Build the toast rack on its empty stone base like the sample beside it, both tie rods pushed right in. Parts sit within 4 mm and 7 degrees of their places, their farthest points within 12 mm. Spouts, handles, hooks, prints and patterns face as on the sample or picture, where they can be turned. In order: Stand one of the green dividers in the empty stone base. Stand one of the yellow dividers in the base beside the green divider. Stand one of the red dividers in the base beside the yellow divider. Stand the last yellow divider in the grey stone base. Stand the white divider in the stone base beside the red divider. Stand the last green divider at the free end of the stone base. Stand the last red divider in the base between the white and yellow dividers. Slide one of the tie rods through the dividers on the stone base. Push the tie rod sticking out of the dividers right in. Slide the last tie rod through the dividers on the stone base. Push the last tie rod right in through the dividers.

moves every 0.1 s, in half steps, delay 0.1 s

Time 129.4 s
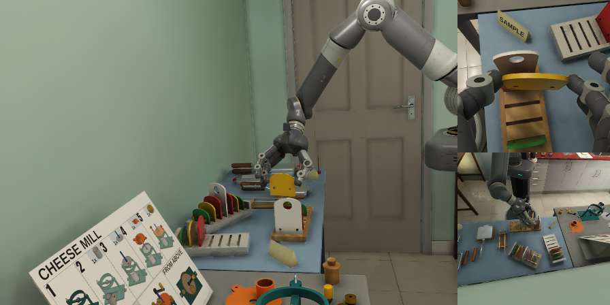C512 R535594587464571440413497549077t500451675i530573678m500552678r470573678e615473586

R458482473501536502500
R457492471503536501500
R458500470503536501500
R458502470502536503500
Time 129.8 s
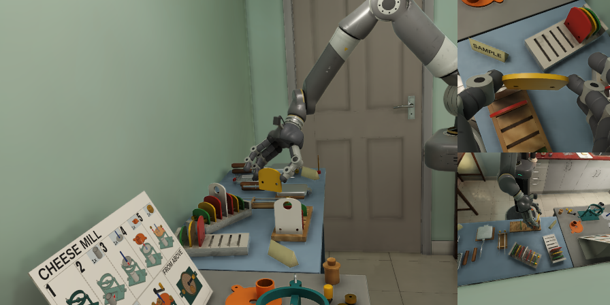C512 R526591582450572451427496568077t500451675i530573678m500552678r470573678e619470580

R459508472502536503500
R458514473504536502500
R457520471504536502500
R457524471504536502500e489520440
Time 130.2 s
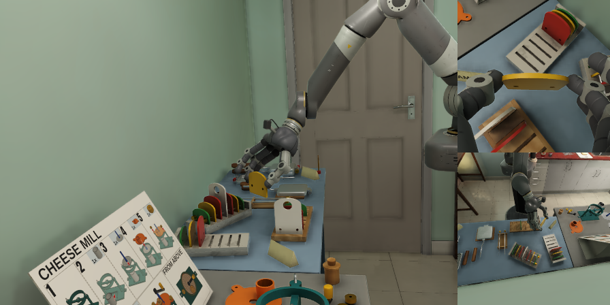C512 R515593575437571469451494587077t500451675i530573678m500552678r470573678e619470568

R457528471504536502500e486528432
R457530471504536502500e485536428
R457534471502536503500
R457538471502536503500
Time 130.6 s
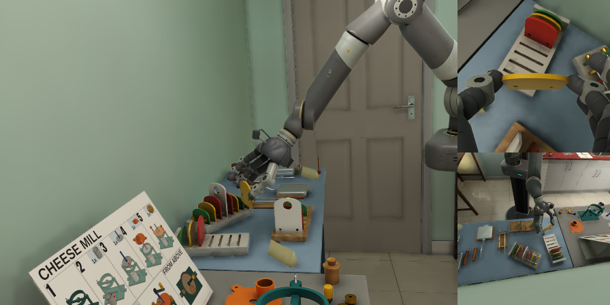C512 R506599569431571488476492597077t500451675i530573678m500552678r470573678e616478553

R455544470504536502500
R458548470503536501500
R463550474503530501500e487582410
R469550480504524502500
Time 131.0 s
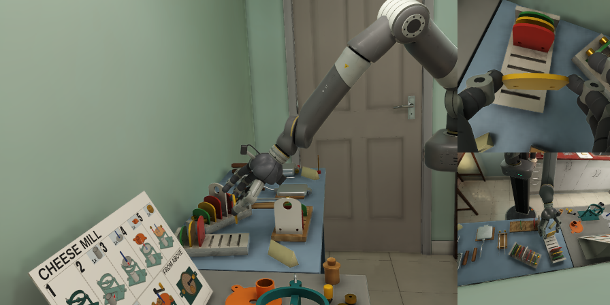C512 R497608563430571508503492600077t500451675i530573678m500552678r470573678e613492536

R478542486502516503500
R489536495e496552459
R498528501501502502500e499540469
R500522500
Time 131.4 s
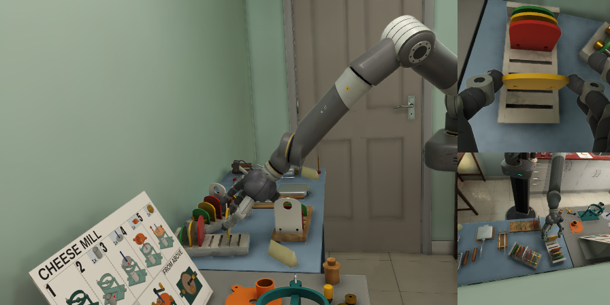C512 R493617561430570515512491599077t500451675i530573678m500552678r470573678e612503527

hold
R500504500
hold
hold
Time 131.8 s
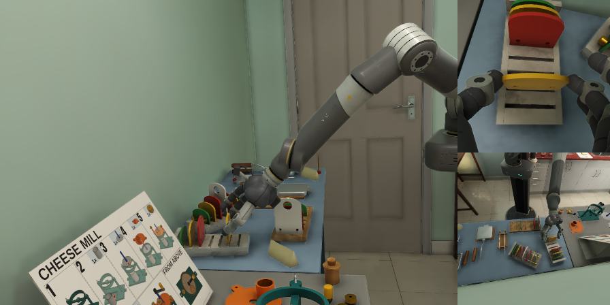C512 R493619561430570516513491599077t500451675i530573678m500552678r470573678e611505526

R500502500
R500506500
R500508500
R499510498
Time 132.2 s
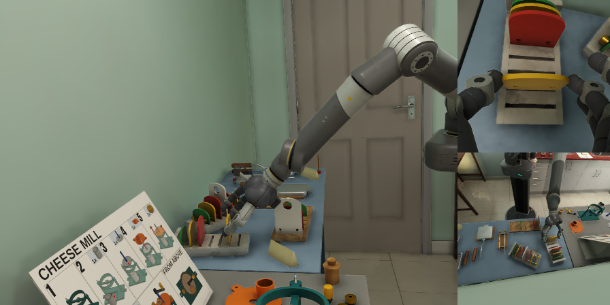C512 R493620561430570516513491599077t500451675i530573678m500552678r470573678e611506526

R499508498
R501506497
R500506500496500501500
R501508504490502499500
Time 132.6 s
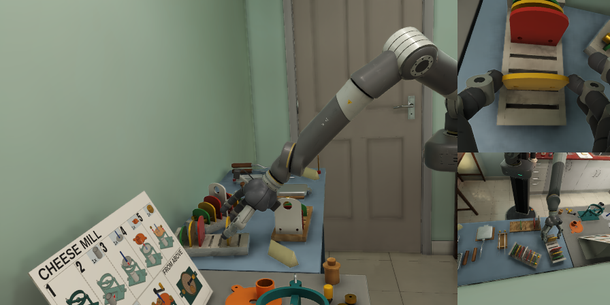C512 R493622560430570515513491599078t500451675i530573678m500552678r470573678e611508525

R502510506490500499500
R502508506491500501500
R502506503
hold
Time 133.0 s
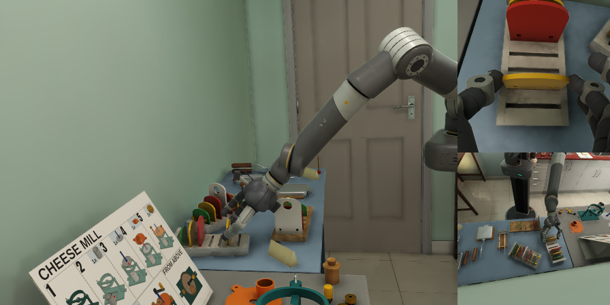C512 R493624561430571511514498599077t500451675i530573678m500552678r470573678e609508528

hold
Rt500490500m500507500
hold
Rt500490500m500507500
R500500500t500492500m500506500
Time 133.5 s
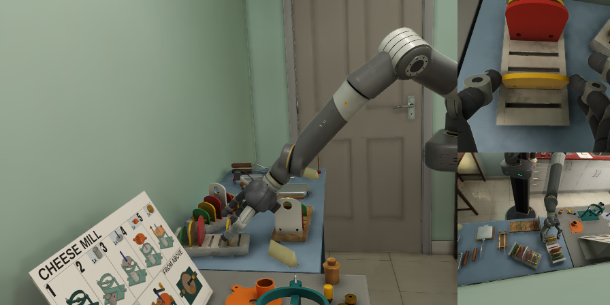C512 R493624561430571511513498599090t500444676i530573678m500557679r470573678e609508528

Rt500496500m500503499
hold
hold
Rt500501500
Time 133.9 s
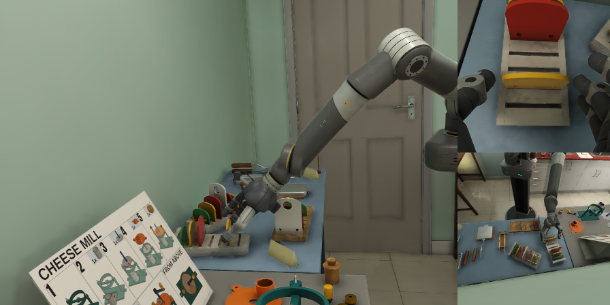C512 R493624561430571511513498599098t500440676i530573678m500561678r470573678e609508528

hold
hold
R506488501500496500500t500501500
R512476504500490500500
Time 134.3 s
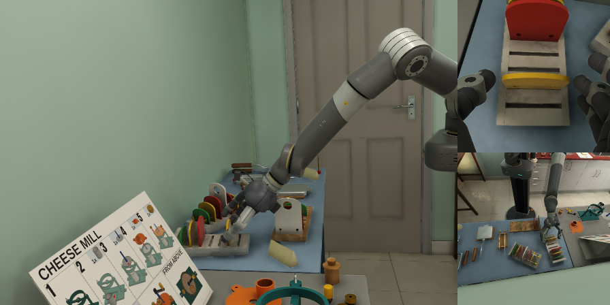C512 R493624561430571511513498599097t500440676i530573678m500561678r470573678e609507528

R523470509500480500500
R532472512500470500500
R538474513500466500500
R539474512497464499500
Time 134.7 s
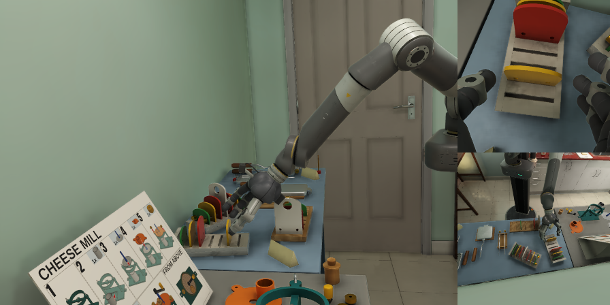C512 R498617563429570499496497600097t500440676i530573678m500561678r470573678e611499531

R541476514497464499500
R540478516500464500500
R538480513500464500500
R539480512499462498500
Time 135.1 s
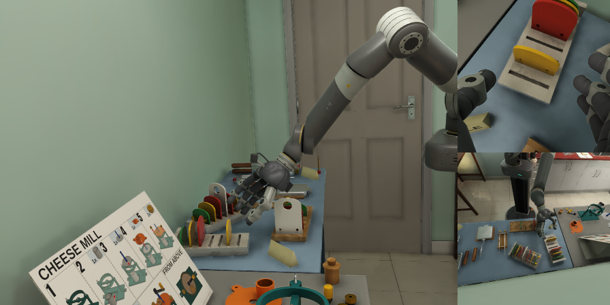C512 R507612565432570480469497595097t500440676i530573678m500561678r470573678e610492540

R539482515497462499500
R539482515497464499500
R538482513499464498500
R537484511499462498500
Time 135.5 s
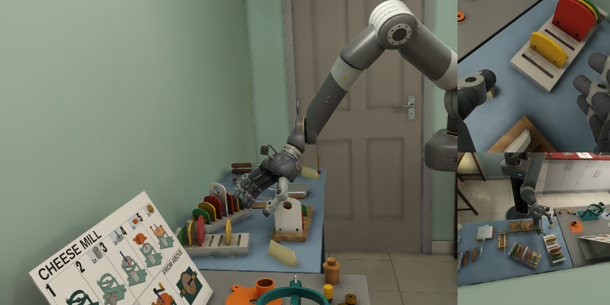C512 R516608567440570462445498583097t500441676i530573678m500561678r470573678e609487551

R538486513499462498500
R538486513498464501500
R538488513498464501500
R537490511499462498500
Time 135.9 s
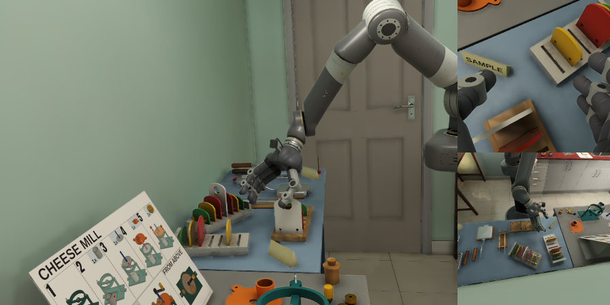C512 R523605569450570449427498568097t500441676i530573678m500561678r470573678e608485559

R535492513499462498500
R537494511499464498500
R534500511499466498500
R528506510500470500500e485514527
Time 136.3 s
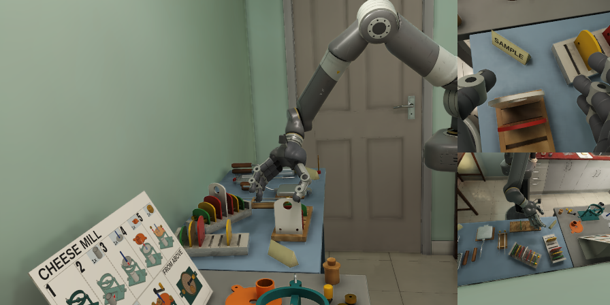C512 R533603572468570436410498543097t500441676i530573678m500561678r470573678e605485570

R522516507500476500500e483518518
R515522504499484498500e483520514
R509524503499492498500
R503518501
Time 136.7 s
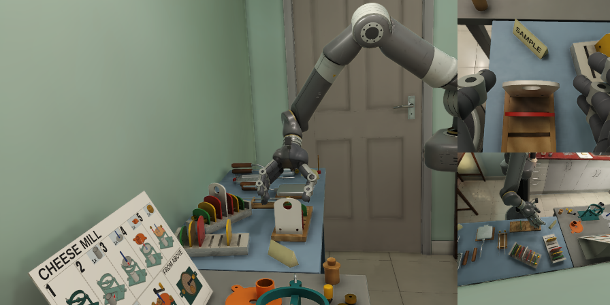C512 R538607573479570431404498528097t500441676i530573678m500561678r470573678e602488573

R500510500
hold
hold
hold
R500512500
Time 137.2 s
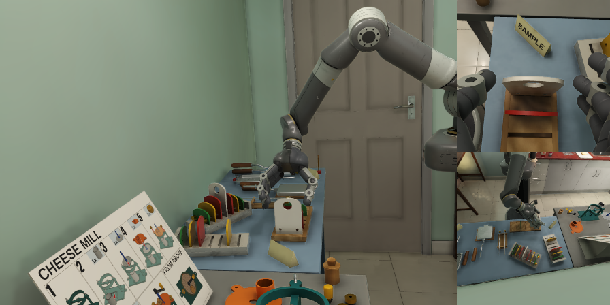C512 R538609573479569431404499528097t500441676i530573678m500561678r470573678e601489573

R500528500
R500538500
R500538500
R500530500
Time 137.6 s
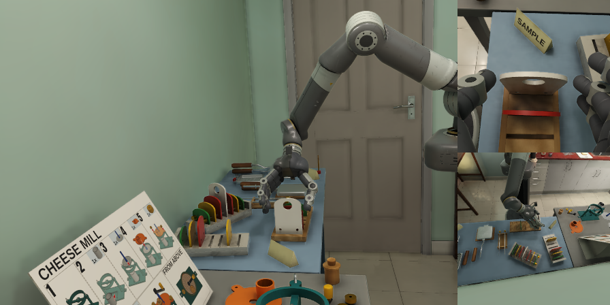C512 R538615573479570431404499528097t500441676i530573678m500561678r470573678e598494574

R500520500
hold
R500502500
hold
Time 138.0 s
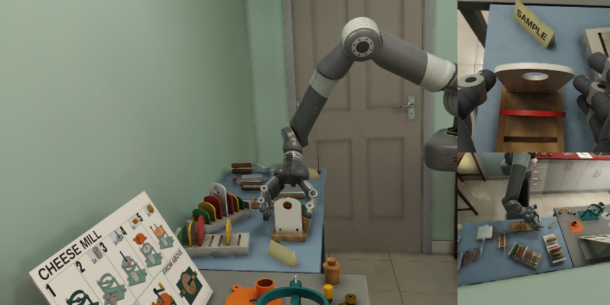C512 R538619573479569431404498528097t500441676i530573678m500561678r470573678e597496575

hold
Rt500508500m500493500
hold
Rm500493500
Rt500505500m500493500
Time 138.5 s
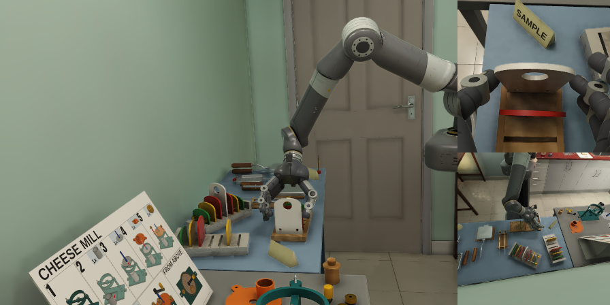C512 R538619573479570431404498528084t500447676i530573678m500555678r470573678e597496575

Rm500494500
Rt500504499m500494500
Rm500494500
hold
Rt500504499
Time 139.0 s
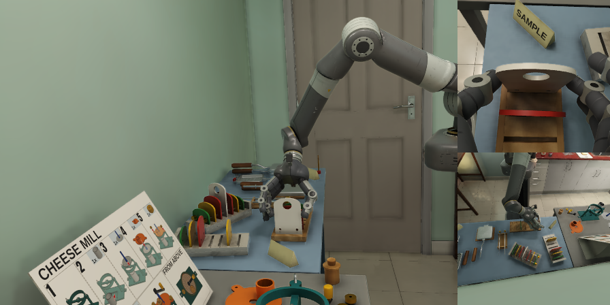C512 R538619573479570431404498528078t500449675i530573678m500551678r470573678e597496575

Rt500505500
hold
Rt500506500
R500496500
R500484500
R497468499500502500500e512480489
R484452498501510502500e520470479
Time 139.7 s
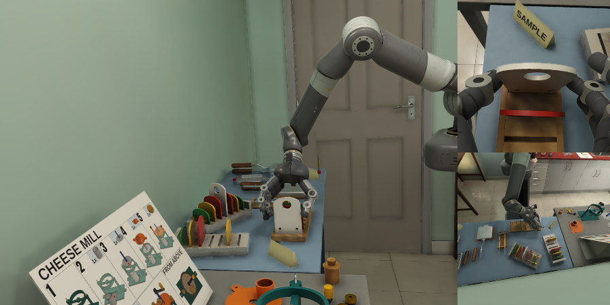C512 R537617573479570431404499528078t500450675i530573678m500551678r470573678e598493574

R469444494501522502500e527464472
R460448491501530502500
R454456490501534502500
R452464489501536502500
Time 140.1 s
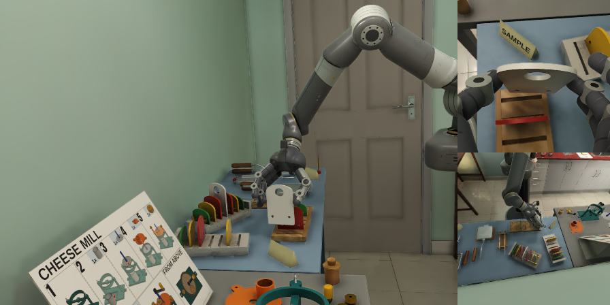C512 R531607572469570436409497541078t500450675i530573678m500551678r470573678e603488569

R450470490501536502500
R450474490503536501500
R450474490504538502500e525492447
R451478488502538503500e524496446
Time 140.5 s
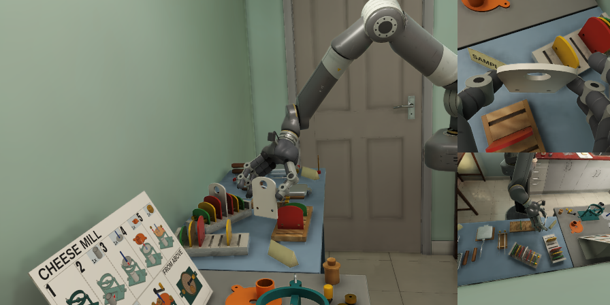C512 R519599570451570449426497567078t500450675i530573678m500552678r470573678e610483557

R451480488502536503500e520500448
R448484491504536502500
R449488489504538502500
R449490486504538502500
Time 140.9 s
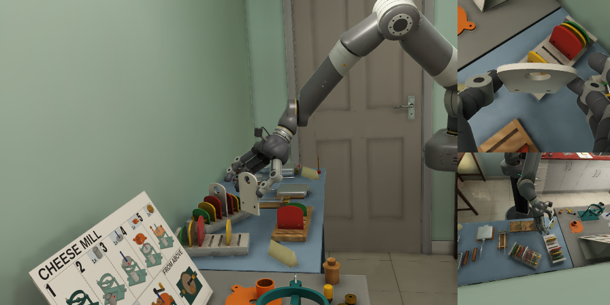C512 R509595568439570463444495583078t500450675i530573678m500552678r470573678e613483549

R449492489504536502500
R447496490501536502500
R449500489501538502500
R448504487504538502500
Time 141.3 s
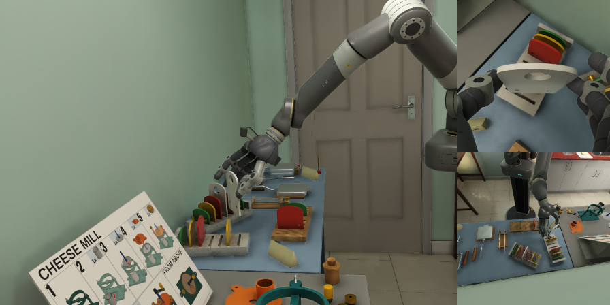C512 R496594565431570485472494596078t500450675i530573678m500552678r470573678e615488538

R451510488504536502500
R454518490504530502500
R463526491504526502500e482526498
R467528494503524501500
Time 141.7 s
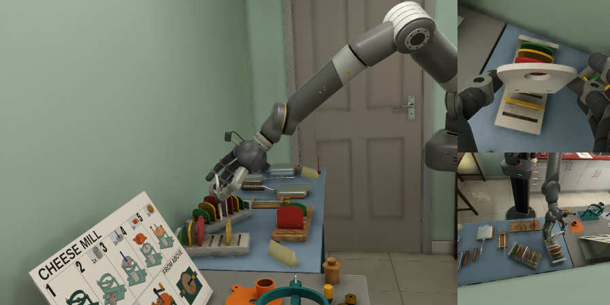C512 R486596563429570502495492600078t500450675i530573678m500552678r470573678e614493534

R469538494501520502500
R472552495502516503500
R484554494501510502500
R492540496e484526501
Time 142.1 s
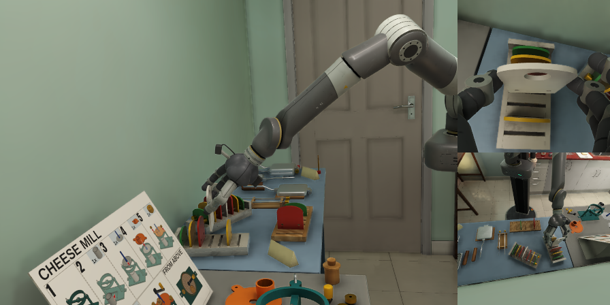C512 R479606562429569515511490599078t500450675i530573678m500552678r470573678e608504532

R499526503500502500500e488512508
R502520503e494510502
R501510497
hold
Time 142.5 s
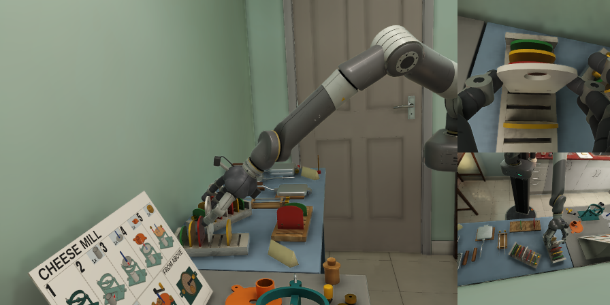C512 R479612562430569516513490599078t500450675i530573678m500552678r470573678e606506533

hold
R500500500
hold
hold
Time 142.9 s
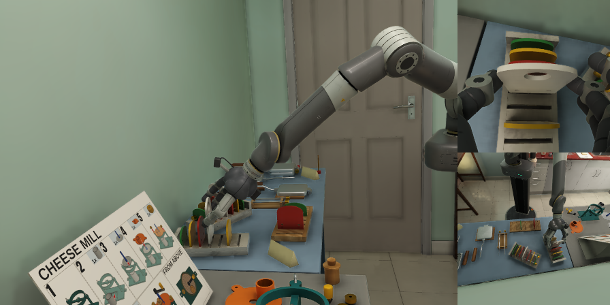C512 R479612562429569516512490599078t500450675i530573678m500552678r470573678e606506533

R500500500
R499500498
hold
hold
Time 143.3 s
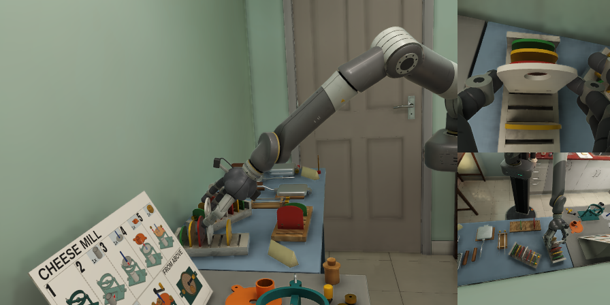C512 R479612561429569516512490599078t500450675i530573678m500552678r470573678e606506533

hold
R501502502
R501506502
R501510502
R500512500
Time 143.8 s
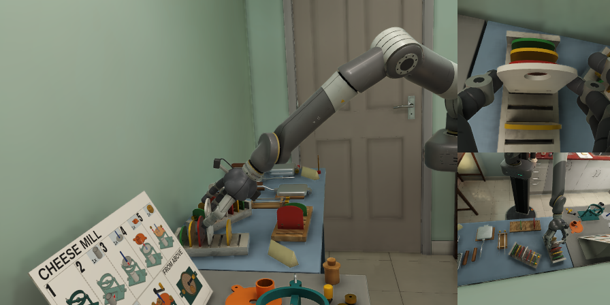C512 R479613562430569516513490599078t500450675i530573678m500552678r470573678e605507533

R499508496
R499504496498500501500
R501506502494500502500
R502508506491502501500
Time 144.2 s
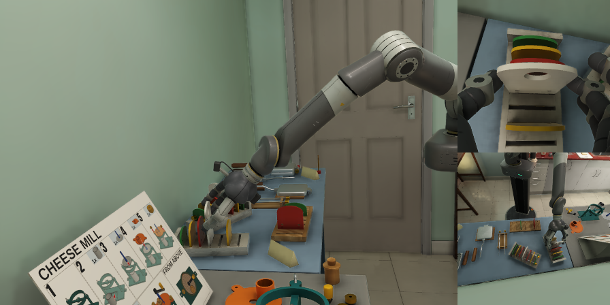C512 R479615561429569515513491599078t500451675i530573678m500552678r470573678e606511530

R500508507491502501500
R500508507491500501500
hold
hold
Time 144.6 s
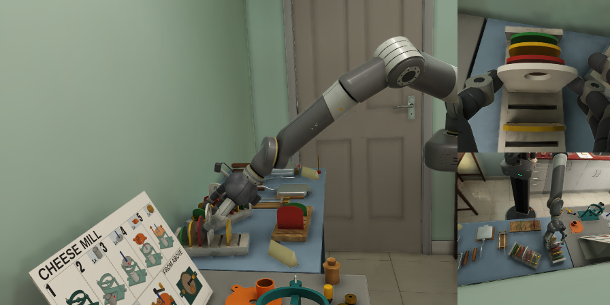C512 R479617563429569511513498599078t500451675i530573678m500552678r470573678e605513528

hold
Rt500490500m500507500
hold
Rt500490500m500507500
Rt500492500m500506500
